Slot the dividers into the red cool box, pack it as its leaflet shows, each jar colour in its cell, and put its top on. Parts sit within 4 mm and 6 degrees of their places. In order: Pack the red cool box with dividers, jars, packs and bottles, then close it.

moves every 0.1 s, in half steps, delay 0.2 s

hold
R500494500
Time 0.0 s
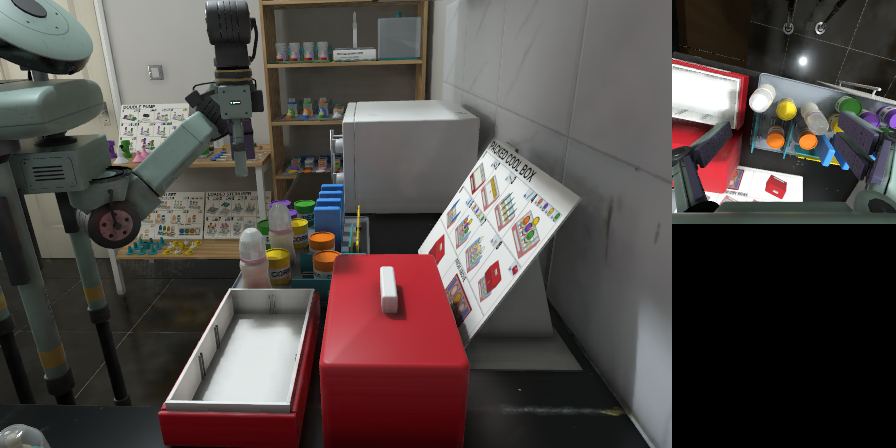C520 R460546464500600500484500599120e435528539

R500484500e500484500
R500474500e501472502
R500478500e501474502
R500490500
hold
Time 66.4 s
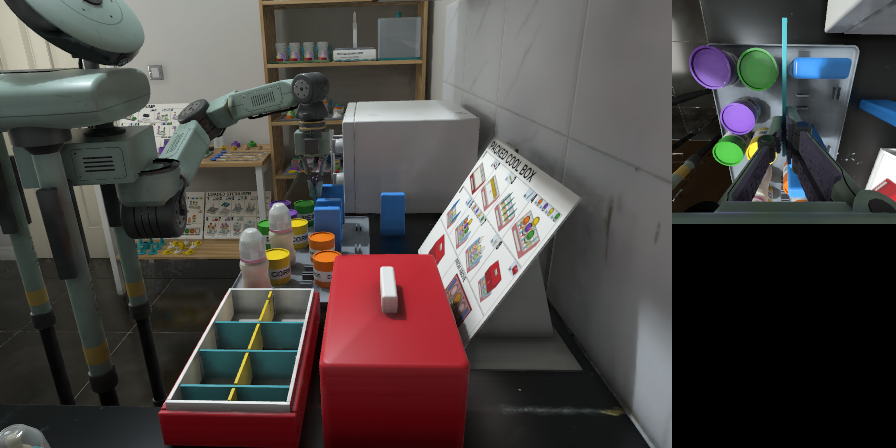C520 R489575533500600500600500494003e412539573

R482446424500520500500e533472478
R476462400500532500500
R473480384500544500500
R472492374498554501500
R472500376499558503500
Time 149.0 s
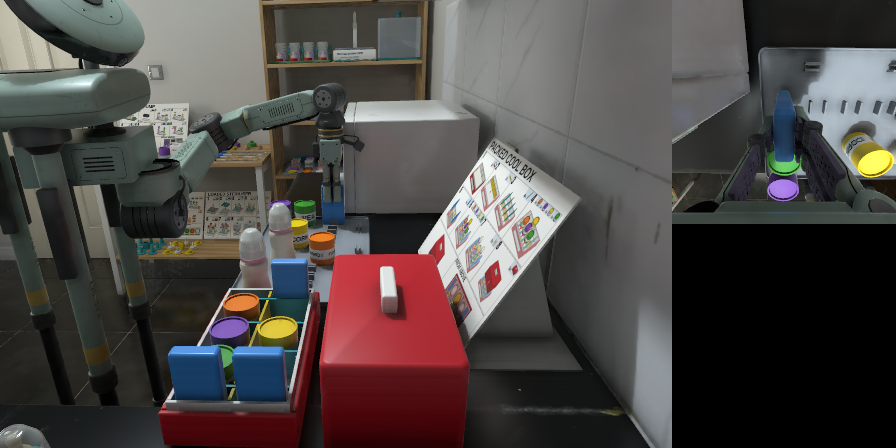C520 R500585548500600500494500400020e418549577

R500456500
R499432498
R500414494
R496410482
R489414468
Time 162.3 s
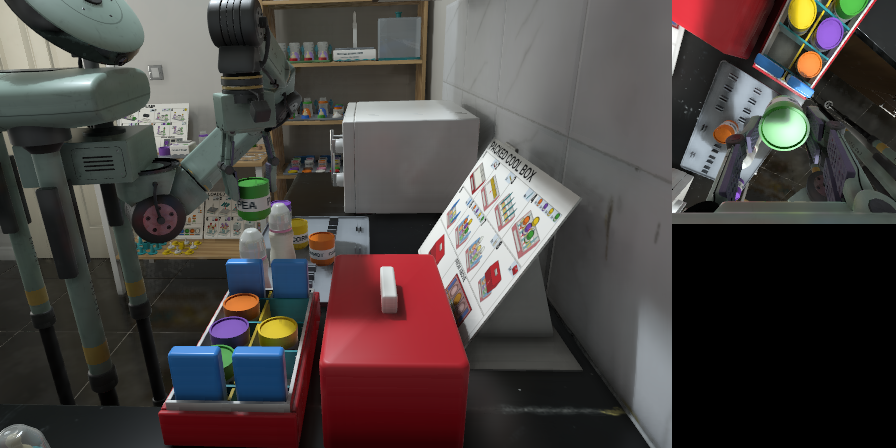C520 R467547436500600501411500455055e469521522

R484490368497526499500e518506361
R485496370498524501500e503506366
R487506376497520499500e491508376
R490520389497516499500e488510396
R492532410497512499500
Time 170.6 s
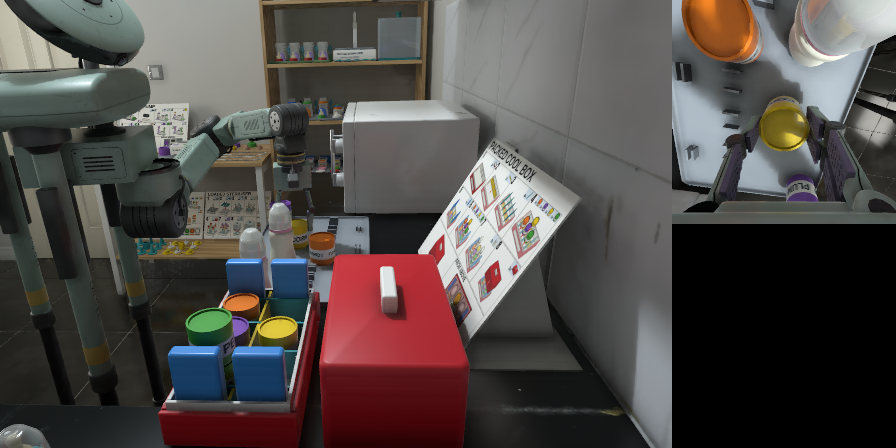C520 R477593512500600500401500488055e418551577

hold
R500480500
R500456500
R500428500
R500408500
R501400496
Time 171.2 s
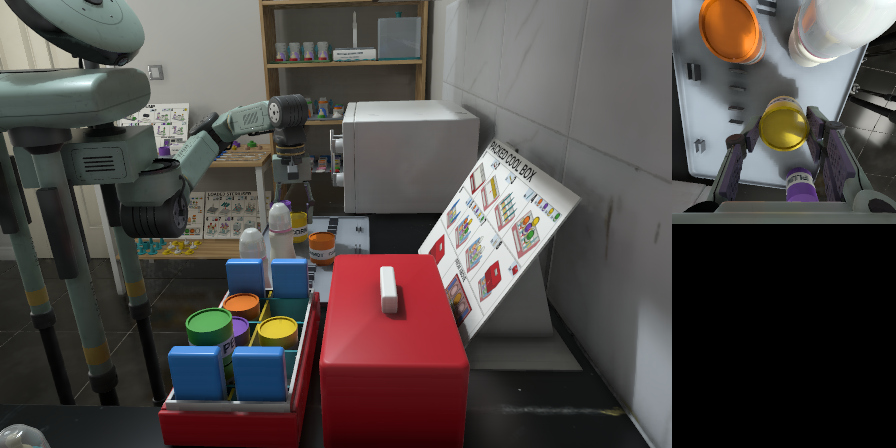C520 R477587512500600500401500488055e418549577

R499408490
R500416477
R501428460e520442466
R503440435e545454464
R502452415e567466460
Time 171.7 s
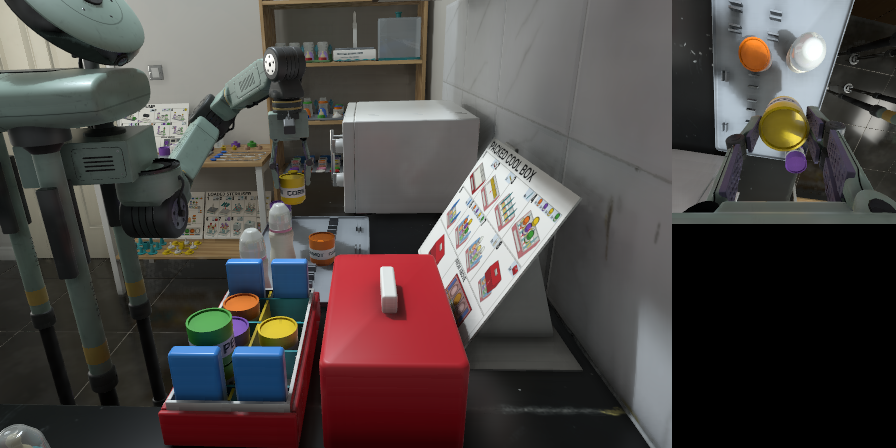C520 R478562508500600500401500488055e421537571

R503470404
R503482398500502500500e567466448
R500492390e582480444
R502502389e598500441
R503506391498502501500e604510435
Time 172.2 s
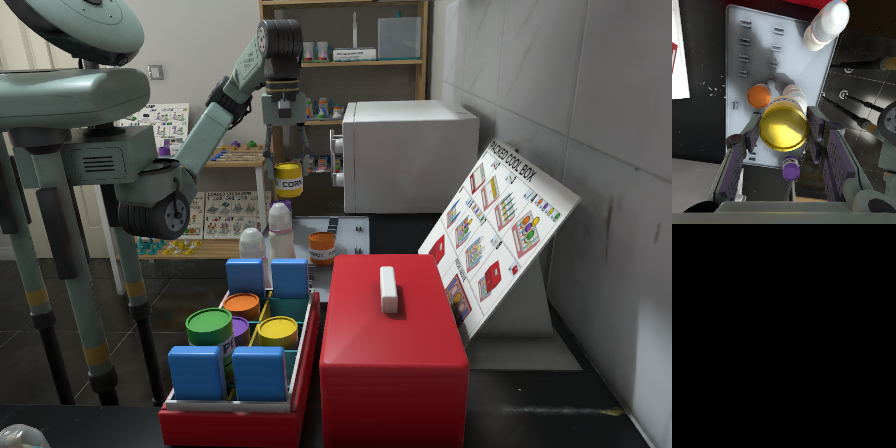C520 R478552484500600501401500489055e436525559

R502506389e602512423
R503506391497502499500e588508417
R502506389499504498500e583512408
R502506389e568506403
R505506391e561510399
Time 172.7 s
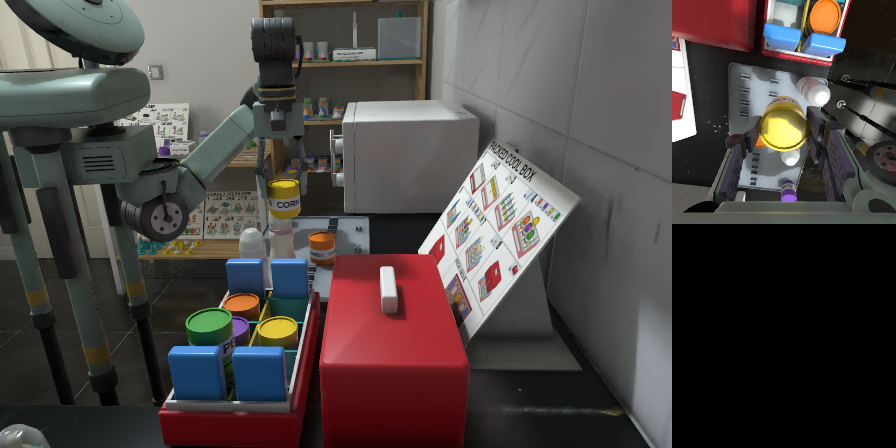C520 R479553454500600500400500491055e462525539

R504506389497502499500e548506399
R503508391e542510399
R503512391497502499500e538518394
R503520391e526514398
R504530399498502501500
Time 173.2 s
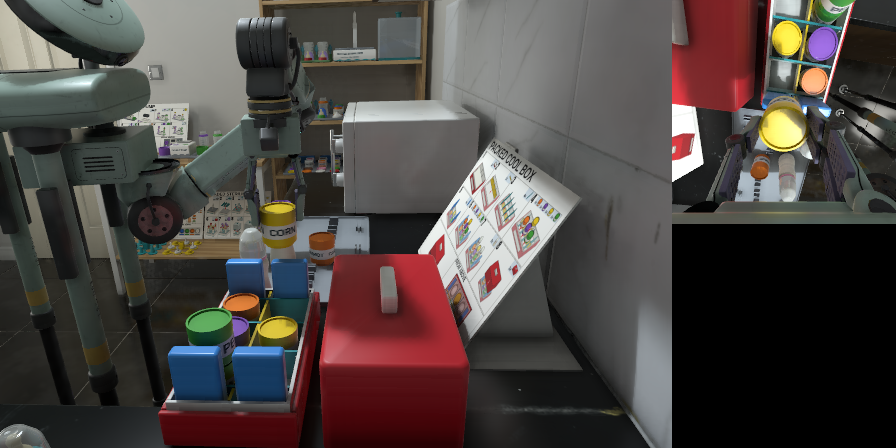C520 R479555424500600500400500493055e477527511

R504538408
R504550427
R504558444
R502554470
R502542489
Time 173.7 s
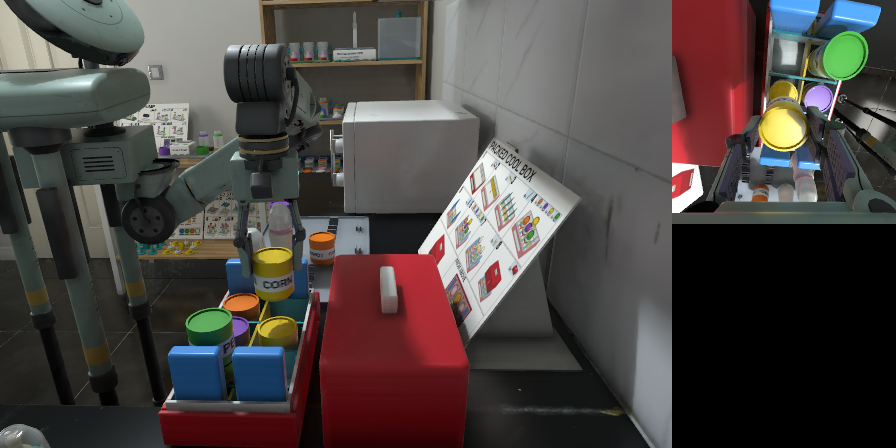C520 R480565400499600500400499494055e482530487

R502522499499500498500
R503508501
hold
hold
R501506502
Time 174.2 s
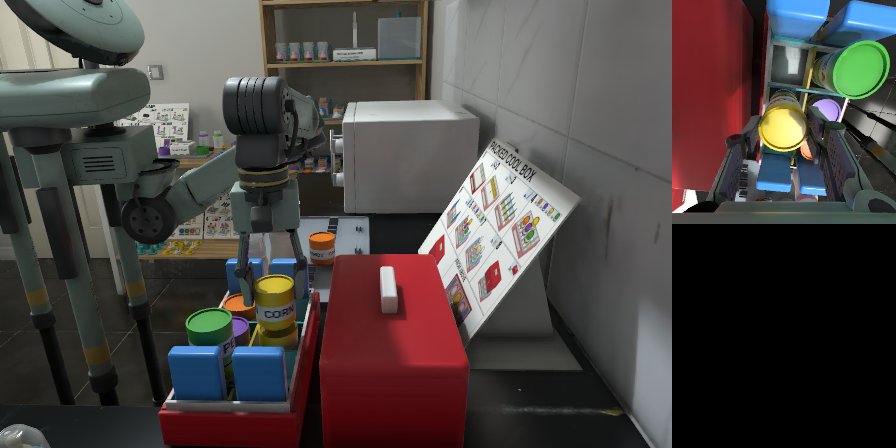C520 R480573397500600500400500494055e484534484

R501512502
R500514500
R500512500
R500508500
hold
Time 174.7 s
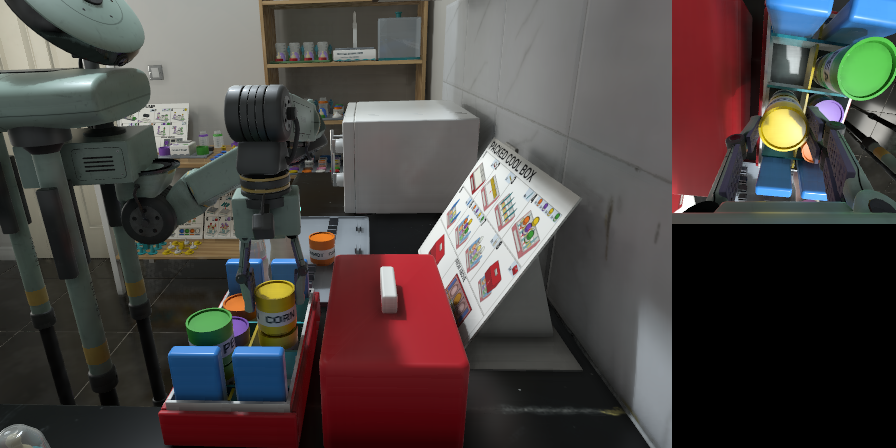C520 R480575397500600500400500494055e484535485

hold
R500500500500500500512
hold
hold
hold
hold
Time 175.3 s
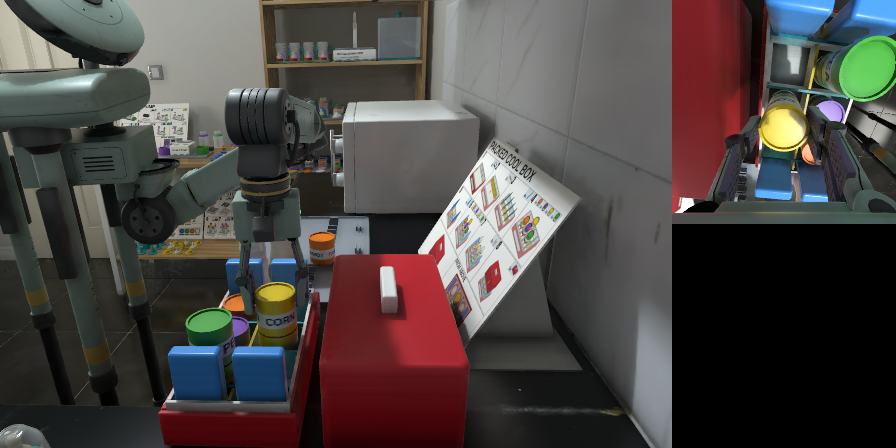C520 R480576397500600500400500494060e484535485

hold
R500490500
R500470500
R500450506
R499440522
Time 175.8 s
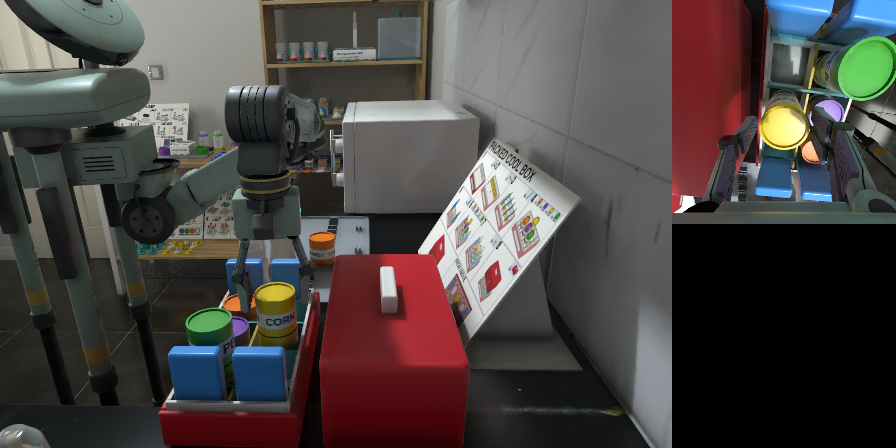C520 R480574397500600500400500494067e484535485

R495444546
R492458575
R491472596
R490484607
R489494611501502502500
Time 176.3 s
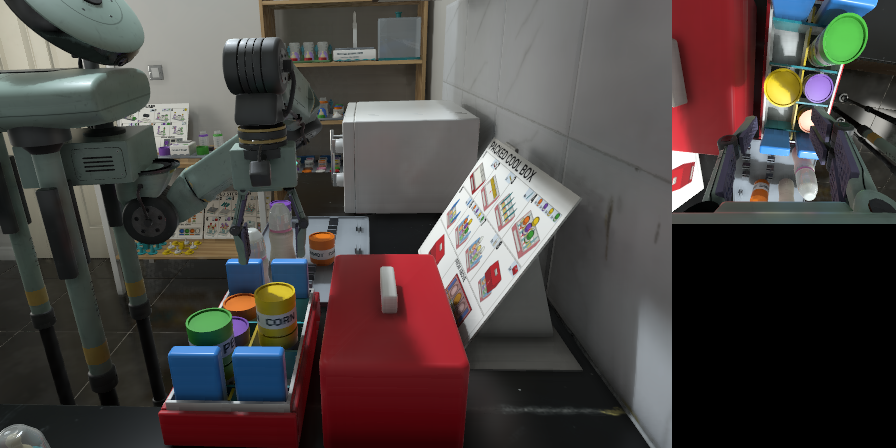C520 R479561409500600499400500494067e481529492

R489502610
R488506614
R488508614
R488508614503502501500e477540594
R489508611e460528598
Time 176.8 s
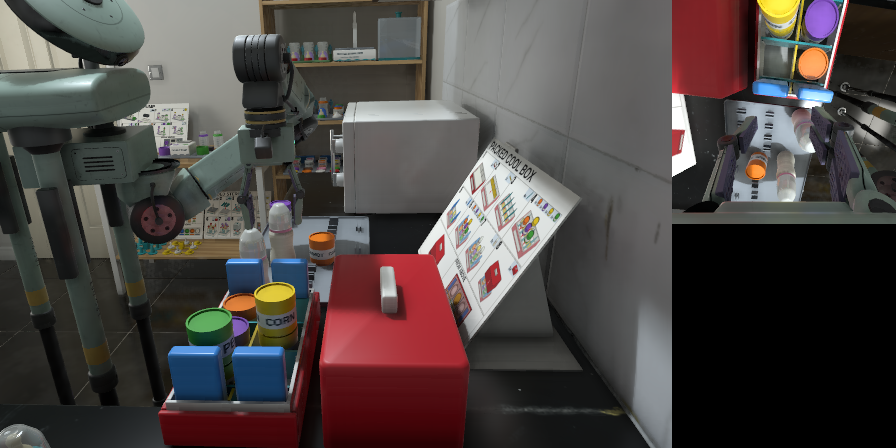C520 R476560439500600499400500495067e478533520

R491508611e436510602
R488508612e417502604
R488508614503502501503e403502601
R489506610e390498593
R489508610e387504583
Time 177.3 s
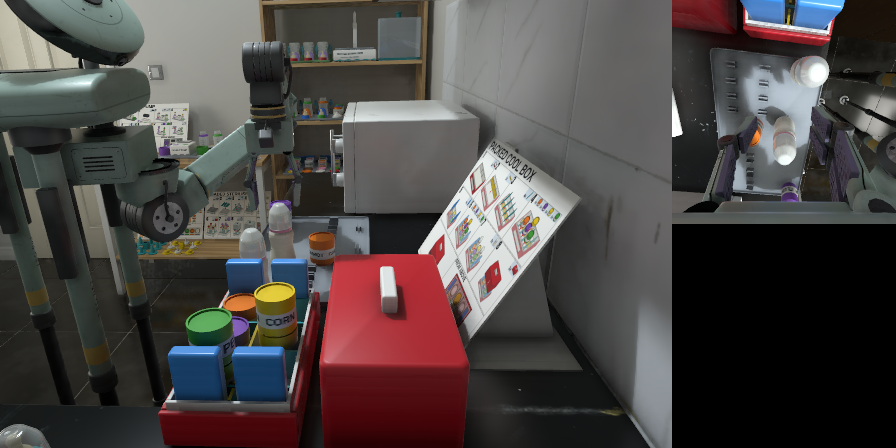C520 R473562469500600499400500496067e464539548

R489506611e381506572
R488508612e369502562
R488508612e362496547
R489506610500502500500e364494530
R489506611e366492516
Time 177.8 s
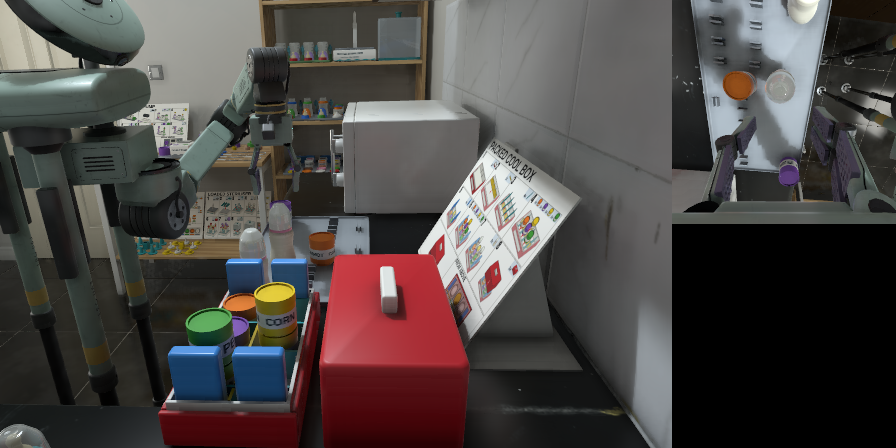C520 R470564499500600499400500497070e432540570

R489508610e386500507
R488512612e399504501
R489518611e408506496
R489526611503502501500e417506492
R491538598e428502489
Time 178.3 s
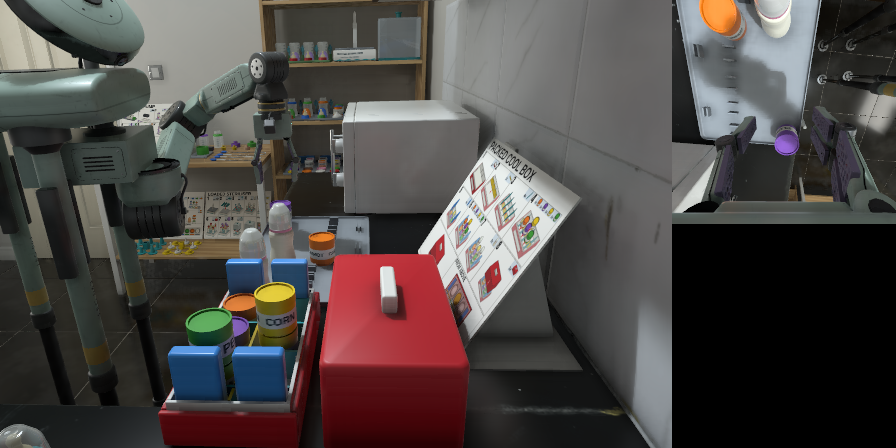C520 R466567529500600499400500498070e399541575

R494550580502500499500e446514495
R495554553
R498550526
R500534506
hold
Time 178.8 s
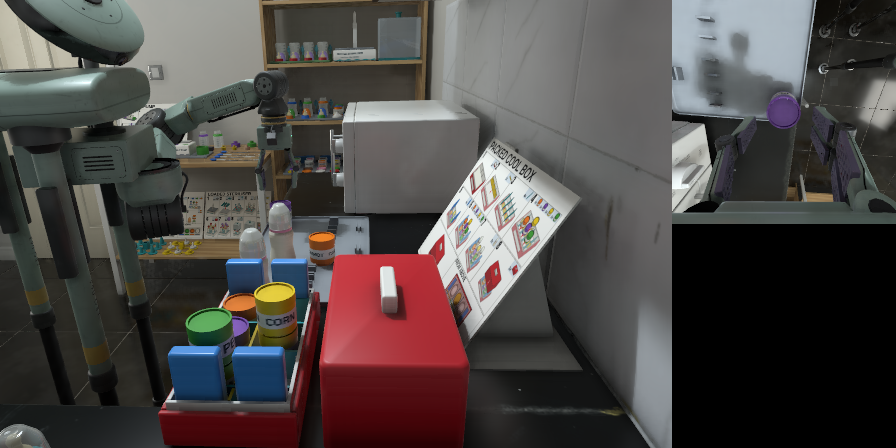C520 R464578550500600499400500498070e382545574

hold
hold
R500516500
R500534500e487496494
R500542500e481484487
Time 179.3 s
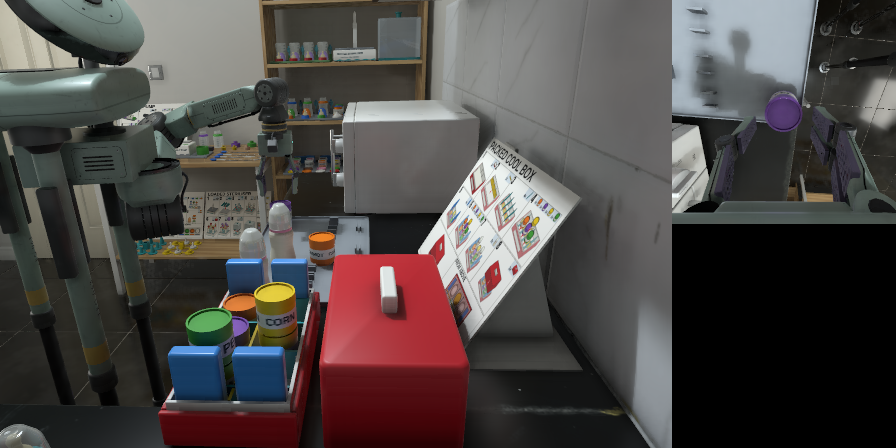C520 R464582550500600500400500498070e381547574

R499542498e485492493
R500534500
R500524500
R500512500
hold
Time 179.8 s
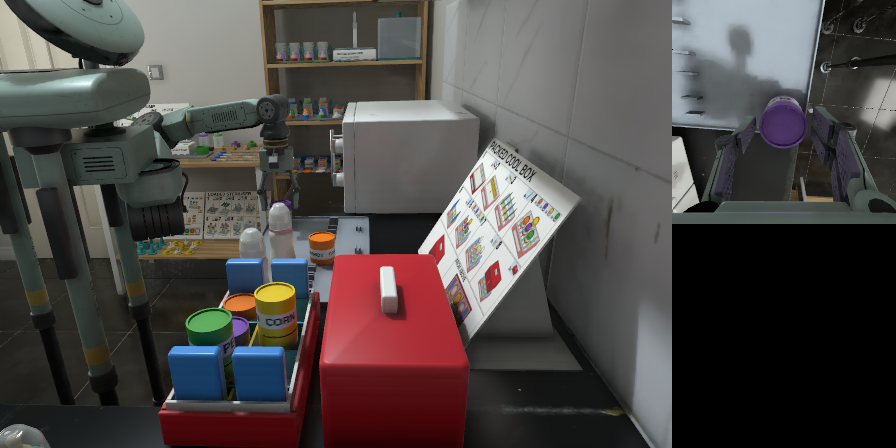C520 R464592550500600500400500498070e379547573

hold
R500500500500500500476
hold
hold
hold
hold
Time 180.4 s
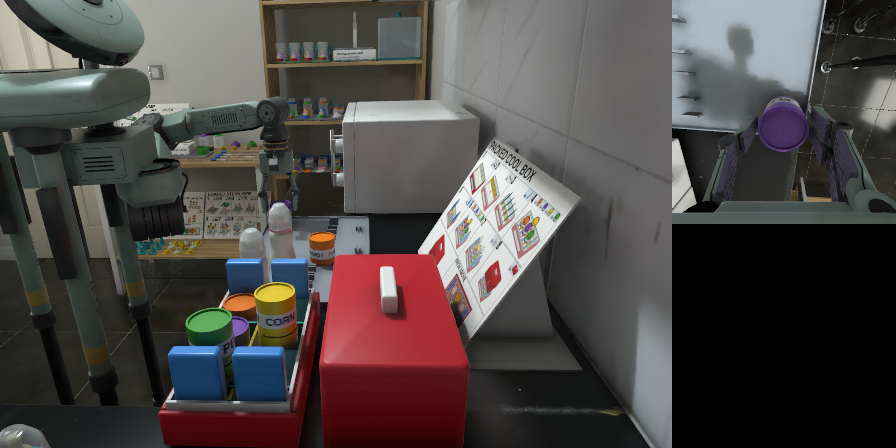C520 R464593550500600500400500498062e378548573

hold
hold
hold
hold
hold
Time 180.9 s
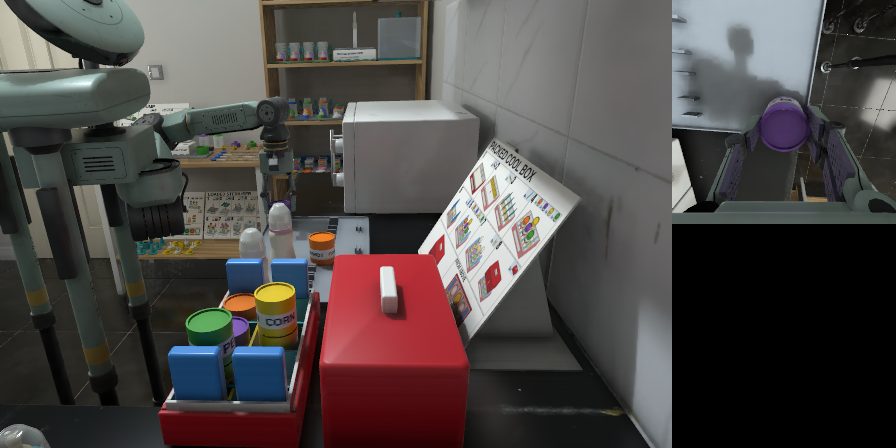C520 R464593550500600500400500498055e378548573

R500480500
R500456500
R499430498
R500416494
R500414483e518466492
R500418468500502500500e530480500
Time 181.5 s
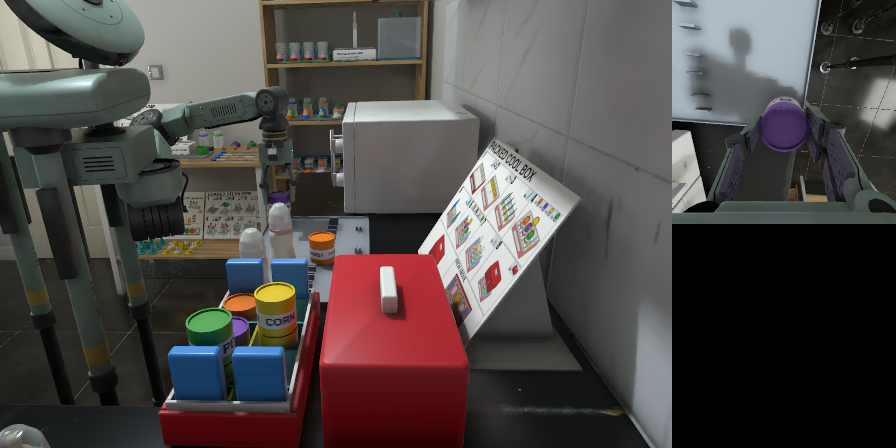C520 R464584550500600500400500498055e379544572

R499428448500504500500e542488505
R498434427500506500500e556492508
R499448410501510502500e568492508
R499464403501512502500e578494507
R500474394498514501500e589496506
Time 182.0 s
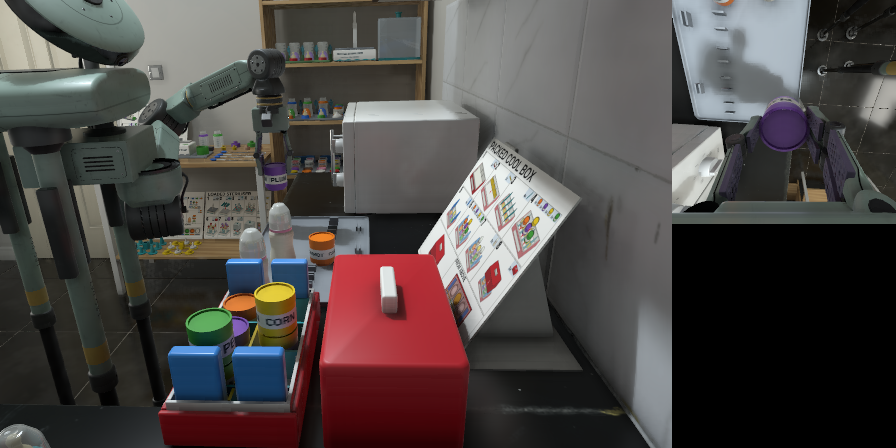C520 R464563539501600500400501501055e388538572

R500482390498518501500e595492499
R499488391498518501500e595486488
R497490387498520501500e594478478
R498490389498520501500e584466467
R500490388498520501500e584460456
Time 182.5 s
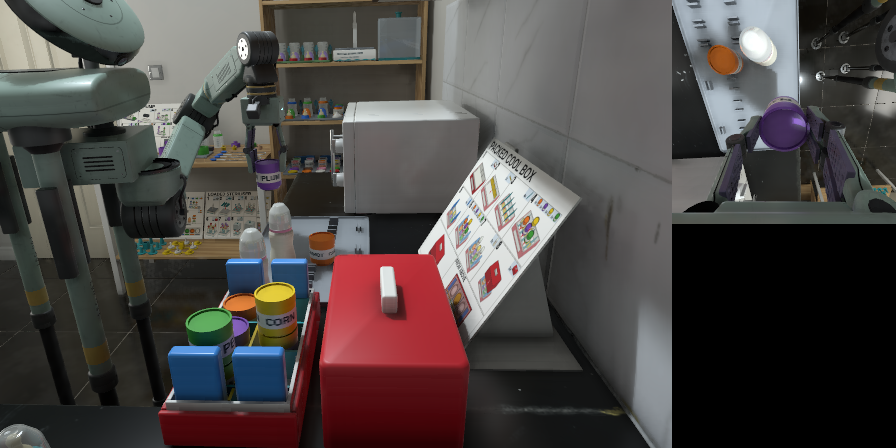C520 R464556510500600500401500515055e412535572

R499490391498522501500
R500490388498522501500e586464441
R499490386497522499500e612482432
R500490388497522499500e616492424
R500492390498522501500e613498411
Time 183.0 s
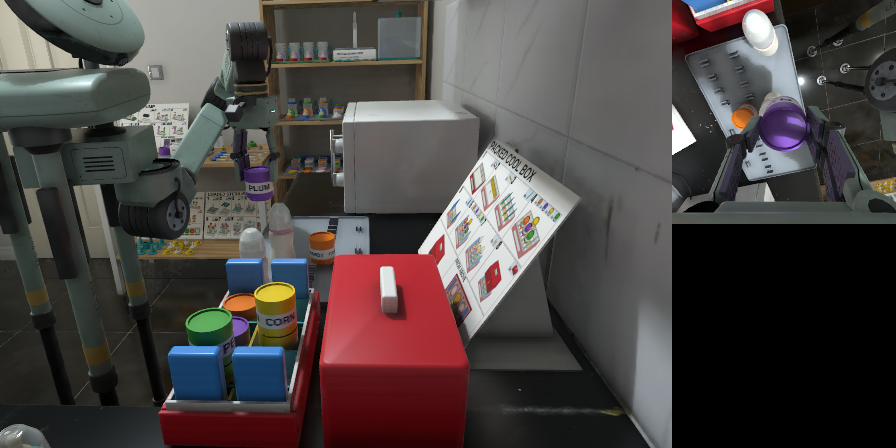C520 R463553480499600500406499534055e435524559

R498492389500522500500e612504396
R499490386499522498500e603506387
R499490386497522499500e584506382
R499490386498520501500e572510378
R499492386498520501500e552502379
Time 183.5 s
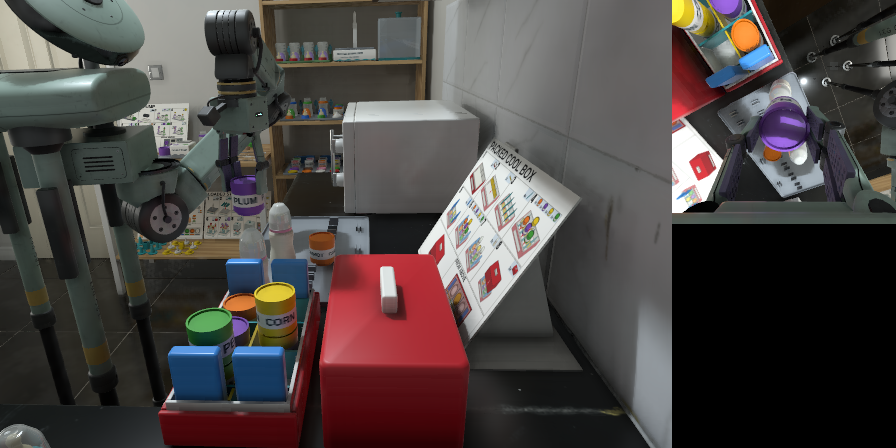C520 R463550450500600501415499553055e464523533

R500494388497518499500e536502384
R500496388497516499500e529510382
R499506386497514499500e517506384
R500516390499512498500
R500528407497508499500
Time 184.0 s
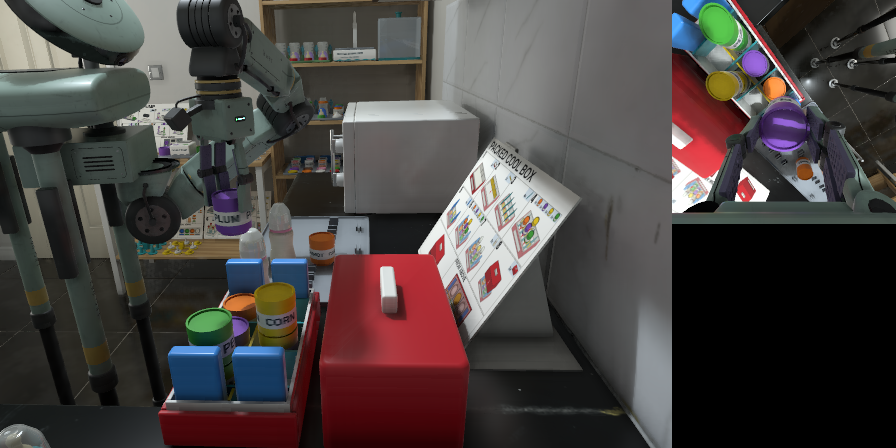C520 R462547420499600500426499567055e478525500

R501540428497506499500
R502544457
R502540480
R502524493
R502508499
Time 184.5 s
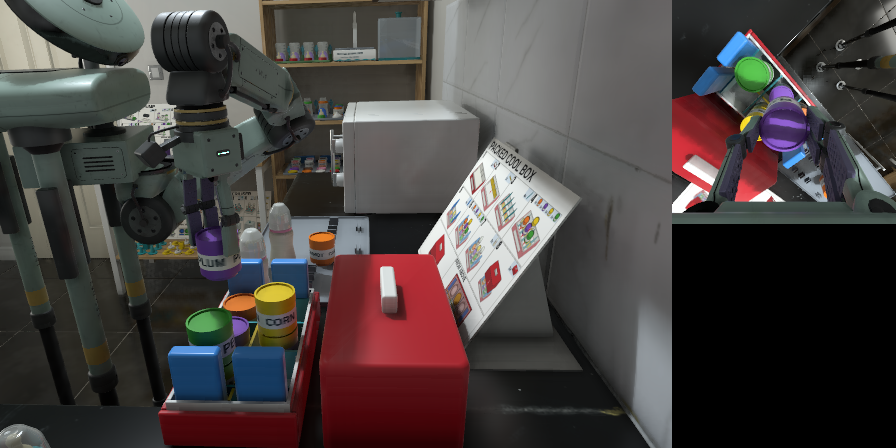C520 R462555399500600501431499572055e479526481

hold
hold
R502514499
R502530499
R502540499
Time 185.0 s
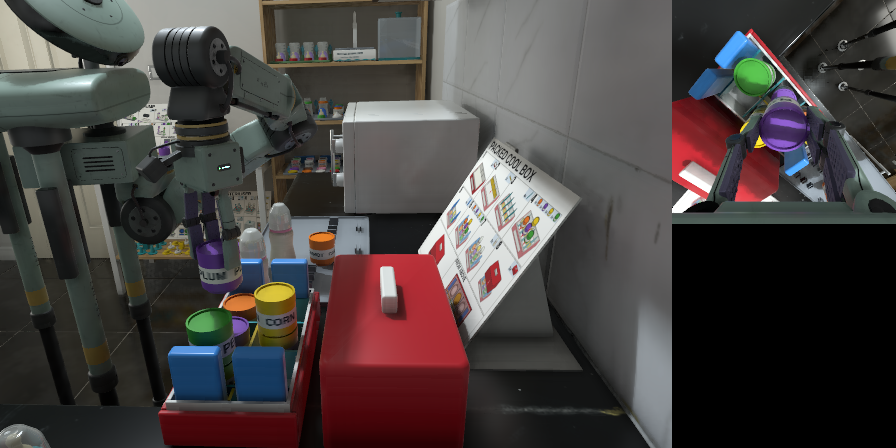C520 R462558398500600500431500572055e480528481

R501544502
R500546500
R500542500
R500534500
R501524502
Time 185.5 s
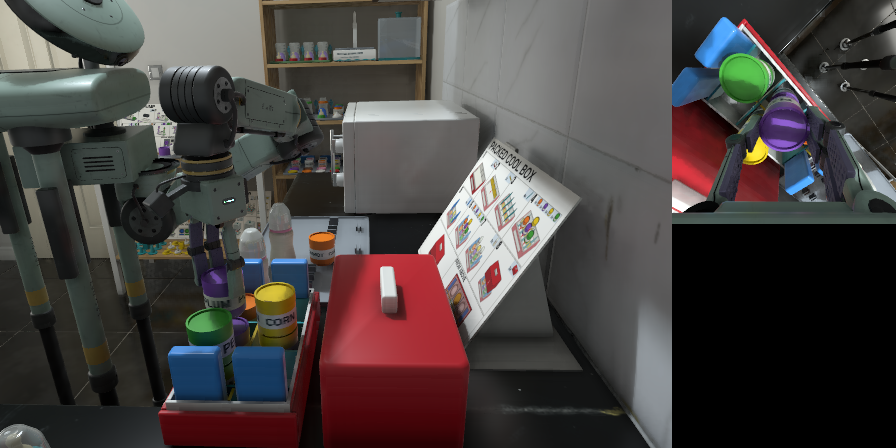C520 R462570398500600500431500572055e482532482

R500518500
R500512500
R500506500
R500502500
hold
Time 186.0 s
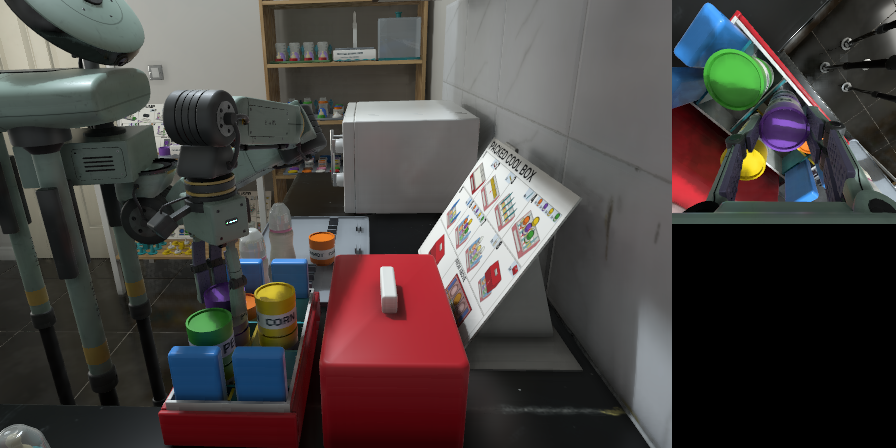C520 R462576398500600500431500572055e484535483

hold
R500502500500500500512
hold
hold
hold
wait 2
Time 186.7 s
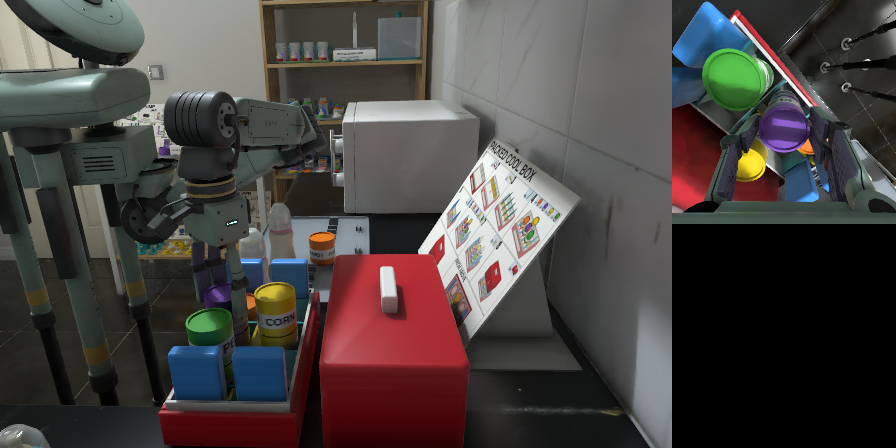C520 R462576398500600500431500572067e484535483

R500490500
R500472500
R502452506
R506438517
R514436542
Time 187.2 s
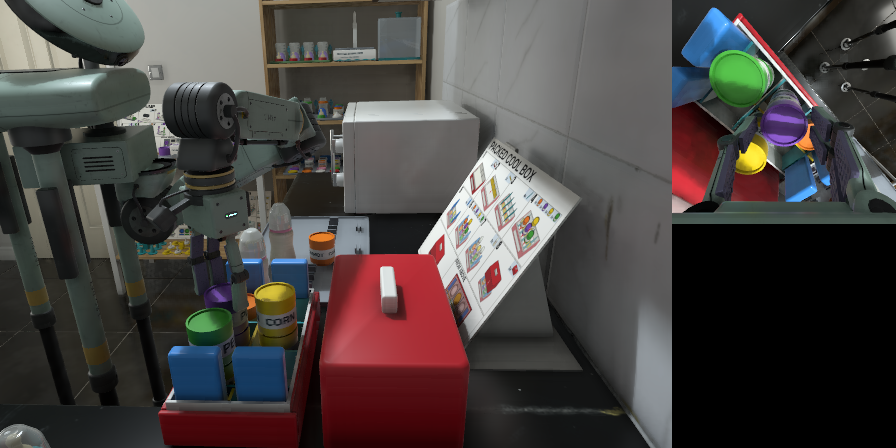C520 R462572398500600500431500572067e484534483

R523448566500498500500
R531460585500496500500
R532474595500494500500
R534482600502494499500
R535488602503494501500
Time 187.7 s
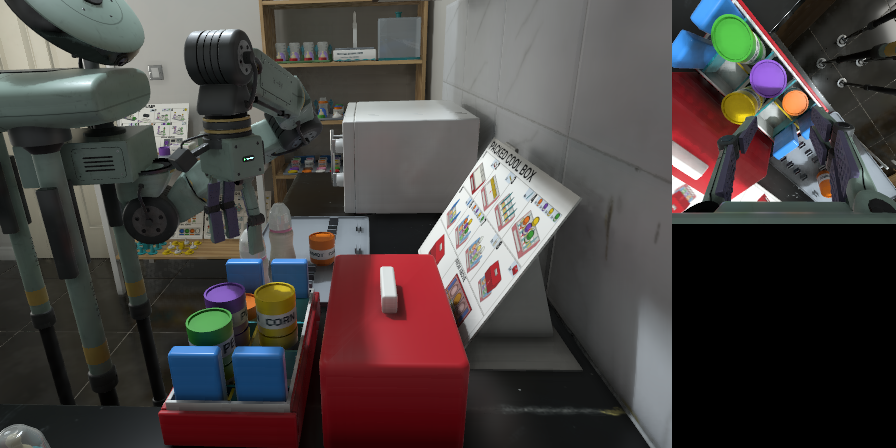C520 R468558414500600499429501571067e482530495

R537492602503492501503
R537494602503492501500
R534494600502492499500
R534494600502492499500e467512588
R536496600503492501500e451498591
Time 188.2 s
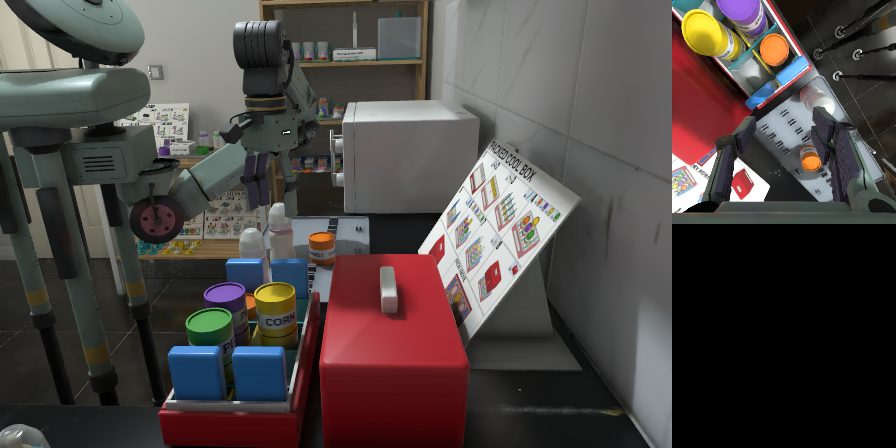C520 R477555441500600499425500566070e480535519

R534498600503492501500e443494587
R534502600502494499500e441500581
R534510598500494500500e443508574
R532522595500494500500e436506573
R530536587502496499500e435504564
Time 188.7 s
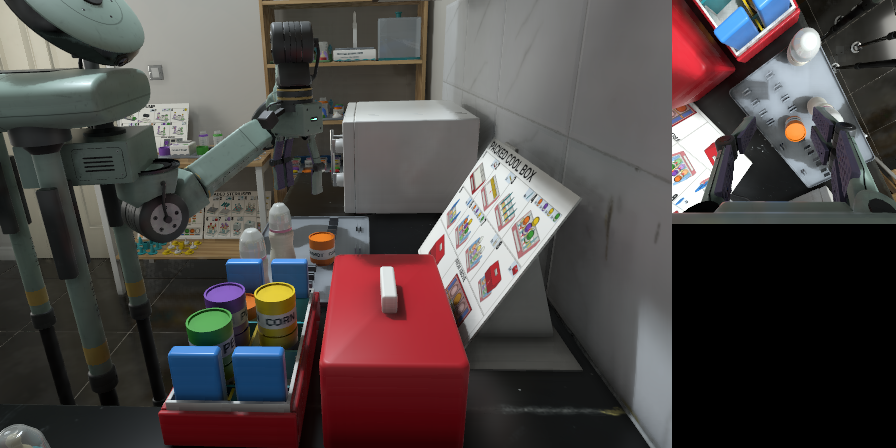C520 R486555468500600499421500561070e467537543

R525550574502496499500e434500554
R521562554e453512541
R513568532e479528531
R506576517
R503570508
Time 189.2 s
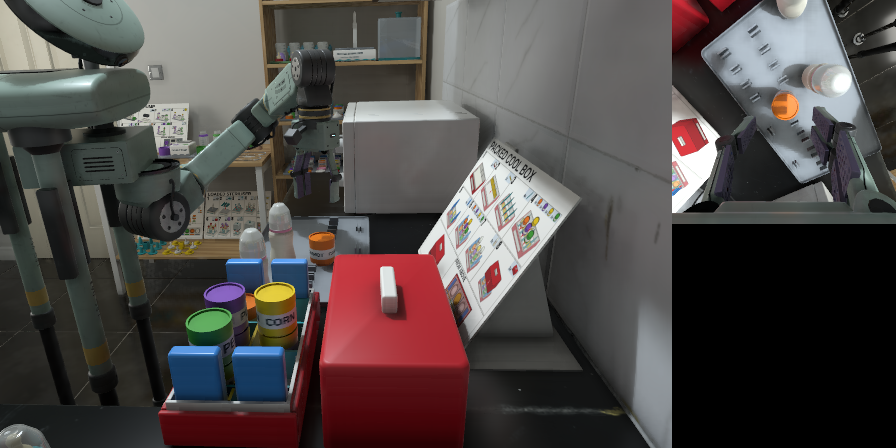C520 R493567488500600500418500558070e451539559

R501552502
R500530500
R499512498
hold
hold
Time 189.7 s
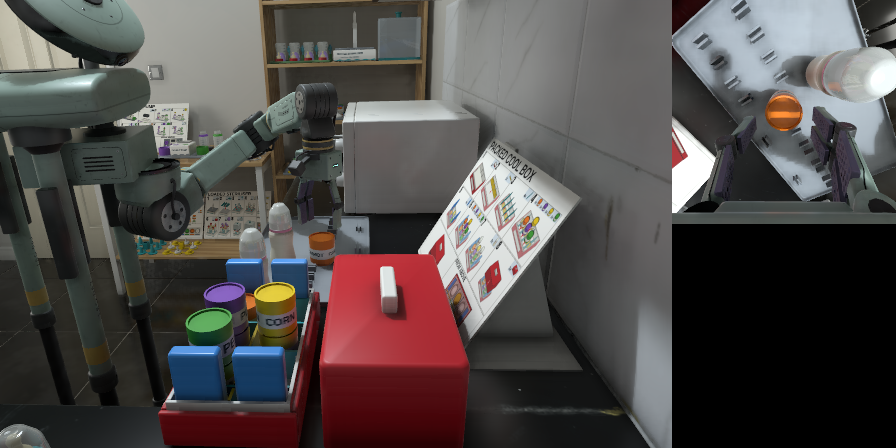C520 R494581489500600500418500558070e450547564

hold
R500514500
R498532501e487496506
R498542501e480484505
R497540499e487492505
R500534500
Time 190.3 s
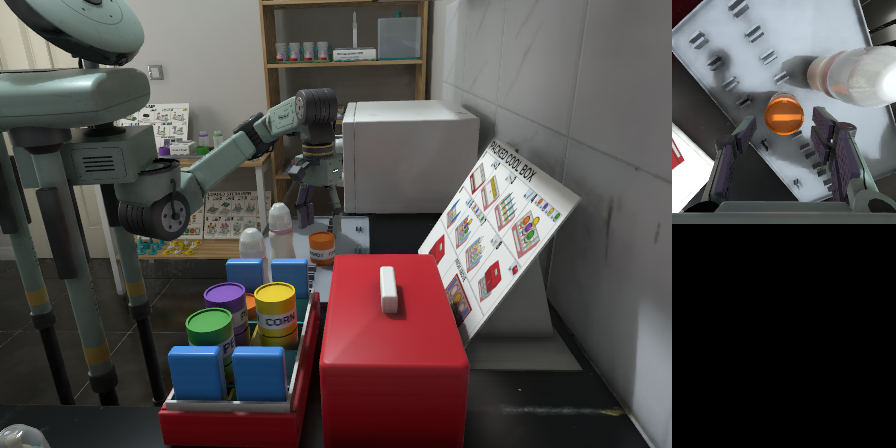C520 R494585489500600500418500558070e449547564

R500526500
R500512500
hold
hold
R500500500500500500476
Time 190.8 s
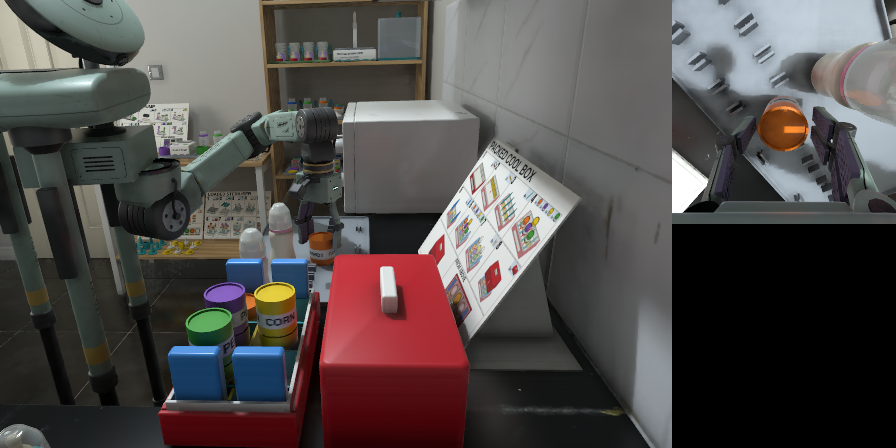C520 R493593489500600500418500558070e448548565

hold
hold
hold
hold
hold
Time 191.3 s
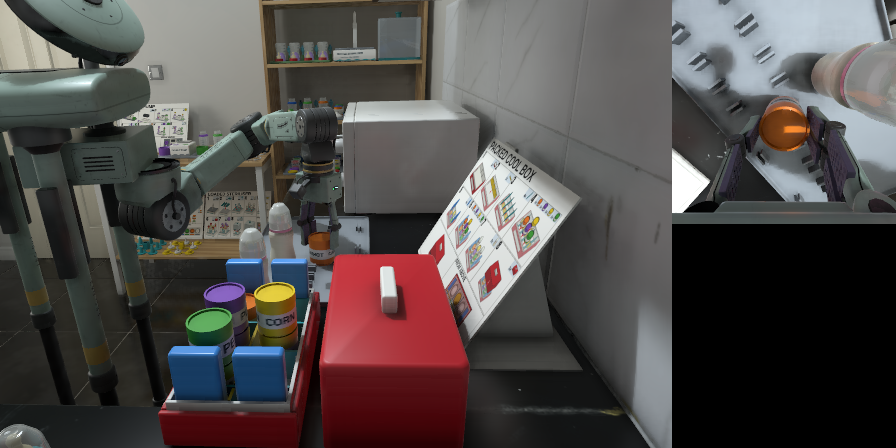C520 R493593489500600500418500558056e448548565

hold
hold
hold
hold
R500480500
R500456500
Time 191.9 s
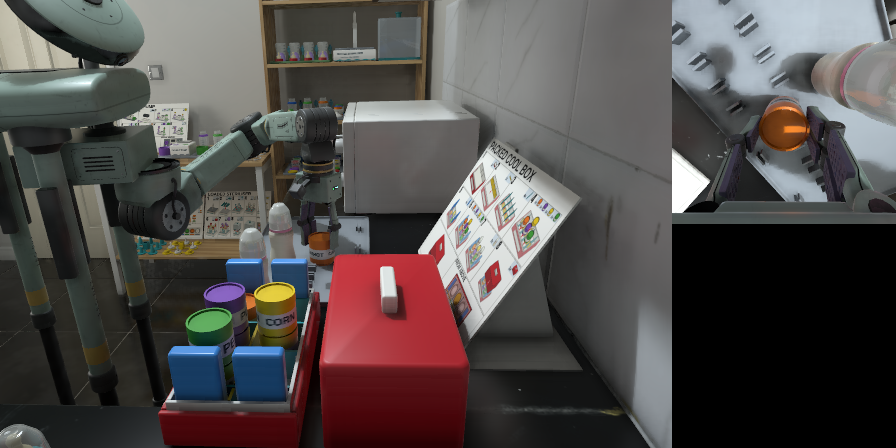C520 R493593489500600500418500558055e448548565

R500428500
R499410498
R496408489
R490414478
R485422461500496500500
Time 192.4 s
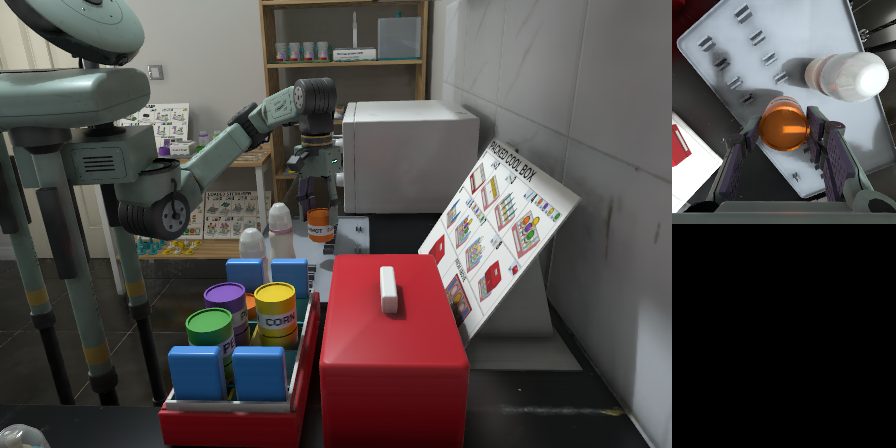C520 R493576489500600500418500558055e447542563

R476430443500494500500
R468440426500492500500
R464452413500490500500e533460442
R461466405500486500500e553480438
R460476402498484501500e567498431
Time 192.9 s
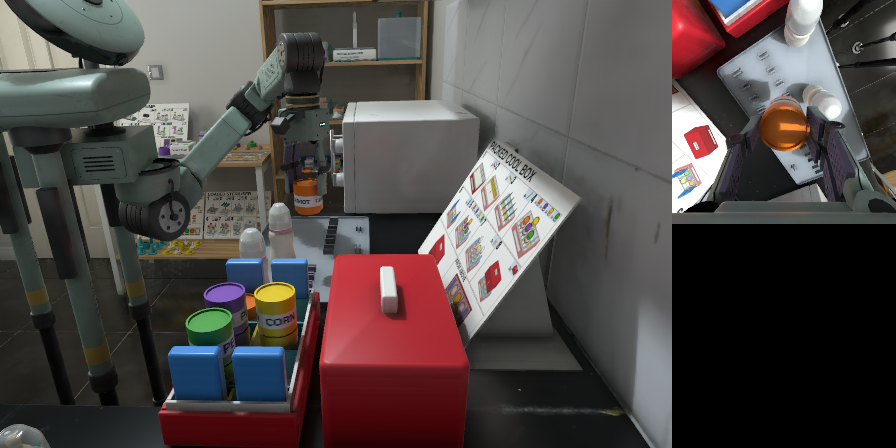C520 R487557474500600500416500554055e450528553

R457482400498484501500e563496424
R457486399500484500500e560498416
R456488397500482500500e561500407
R458492396498482501500e555502401
R459496398498484501500e542498401
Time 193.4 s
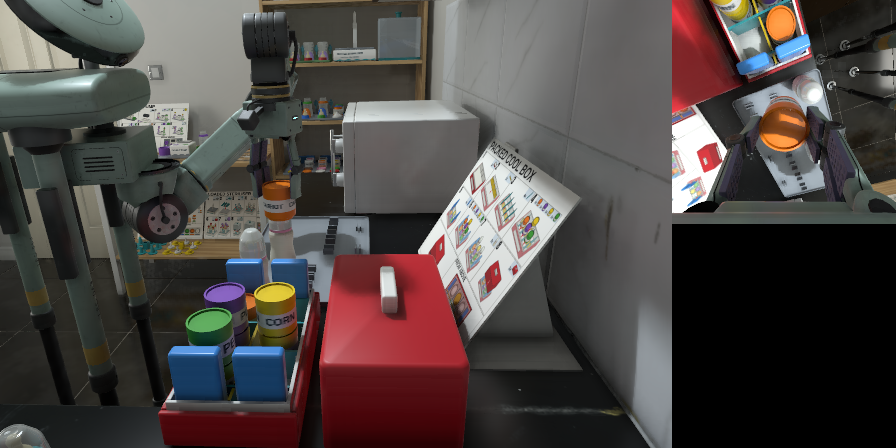C520 R476551447500600501409500541055e466525533

R457502400498486501500e537504399
R463514409498490501500e528506410
R470526424498492501500e528520421
R479532452e525526449
R492534477
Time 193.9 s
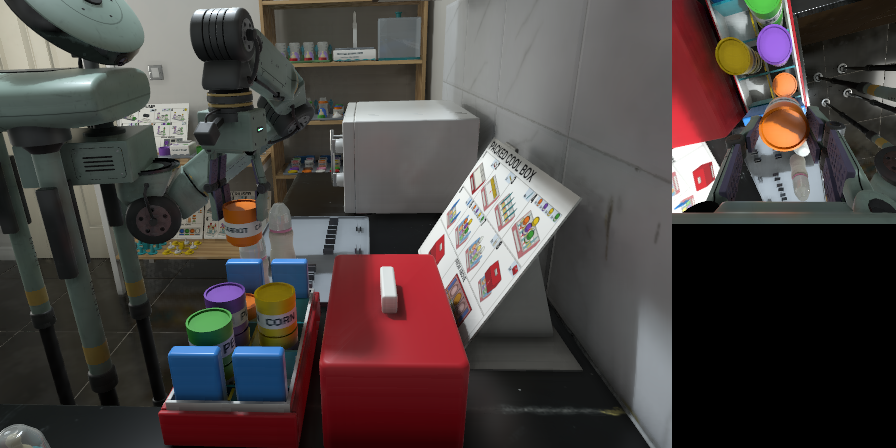C520 R465553421500600501404499528055e477525506

R498522494
hold
hold
hold
R503514501
R504528499
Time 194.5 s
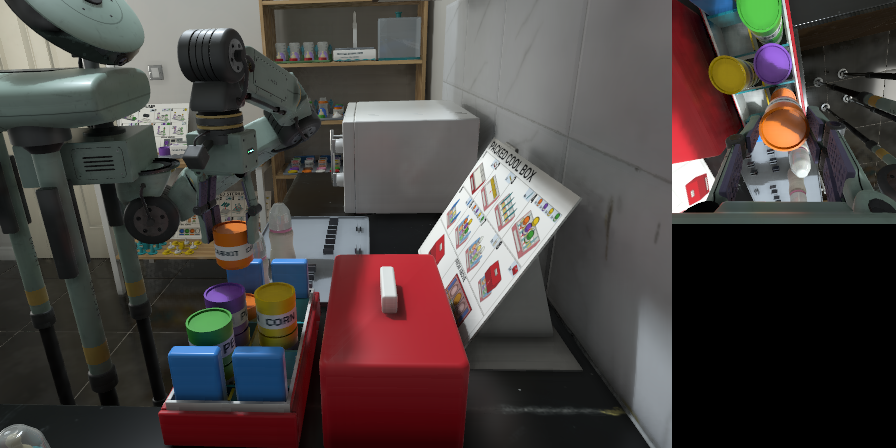C520 R463558416499600500404500527055e481529499

R502540499
R500542500
R500546500
R500542500
R500534500
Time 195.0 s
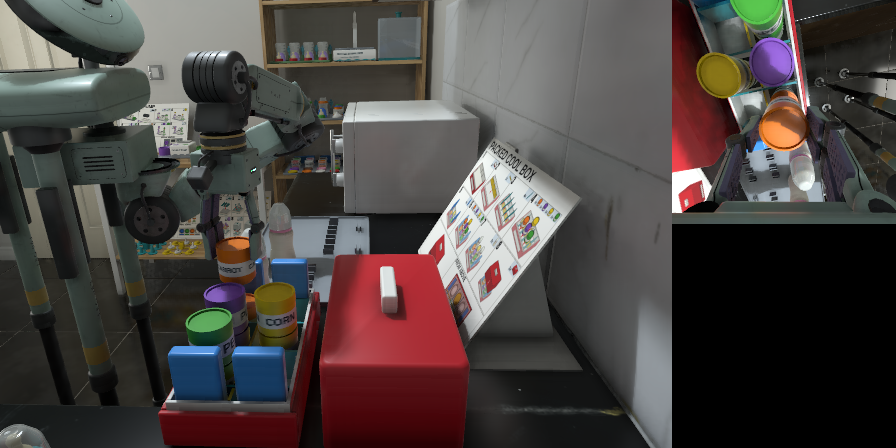C520 R463566416500600500404500527055e483532500

R500522500
R500516500
R500514500
R500508500
hold
